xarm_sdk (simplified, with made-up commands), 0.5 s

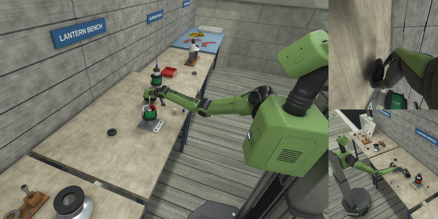R 674 -573 47, 14 -77 -62, 98 18 0, 35, tips 15 12 124, 15 79 125, 6 45 63, -10 42 56. Base. Camera 370 532 778, 14 -79 -59, -98 -21 5
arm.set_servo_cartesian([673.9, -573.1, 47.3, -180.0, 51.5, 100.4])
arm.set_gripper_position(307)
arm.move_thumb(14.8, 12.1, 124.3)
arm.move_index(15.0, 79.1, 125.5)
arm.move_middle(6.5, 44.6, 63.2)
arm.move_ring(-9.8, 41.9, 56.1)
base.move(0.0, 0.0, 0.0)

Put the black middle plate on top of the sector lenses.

arm.set_servo_cartesian([689.8, -511.2, 130.1, -179.6, 51.7, 104.0])
arm.set_gripper_position(176)
arm.move_thumb(15.6, 27.4, 122.5)
arm.move_index(15.8, 64.1, 123.5)
arm.move_middle(6.5, 44.5, 63.0)
arm.move_ring(-9.8, 41.4, 56.4)
